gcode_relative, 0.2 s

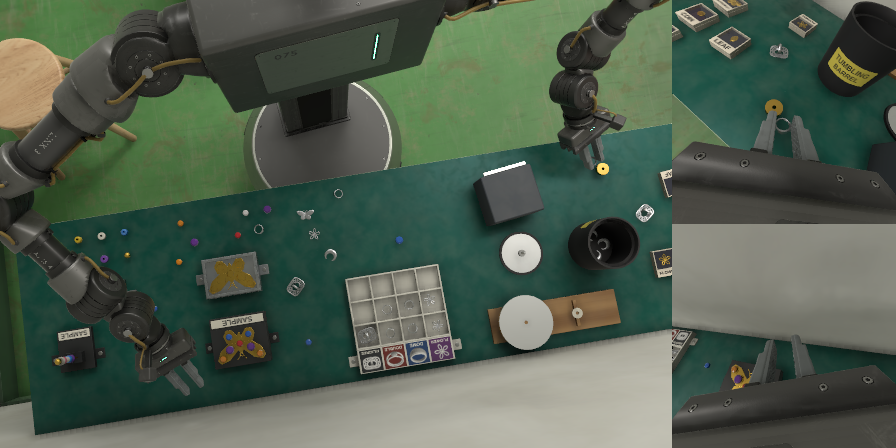R 596 -421 145, 78 21 -59, 26 -97 0, 22. L 354 574 49, 68 31 -66, 41 -91 0, 22. Base. Camera 476 -79 1354, -10 3 -99, 26 97 0

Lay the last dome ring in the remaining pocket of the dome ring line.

T2 G91 G1 X28.8 Y-26.9 Z20.9 A0.0 B0.0 C-1.8 S16.8
